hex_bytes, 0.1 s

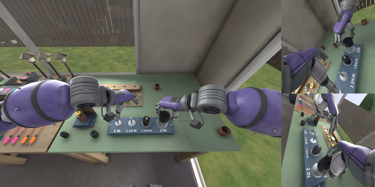R 119 412 228, 0 100 0, -77 0 64, 44, tips 14 17 124, 24 75 125, 7 76 126, -10 43 56. L -63 375 236, 0 100 0, -64 1 -77, 96, tips 16 12 123, 24 -106 124, 7 -106 125, -10 -40 66. Base. Head 0 48. Camera 528, 0 74 67, 100 0 0

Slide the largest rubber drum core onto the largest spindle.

80080081E800800800B38800800800800800800800800800800800800800800800800800800000800800800800800800800800800800800800800800800800800
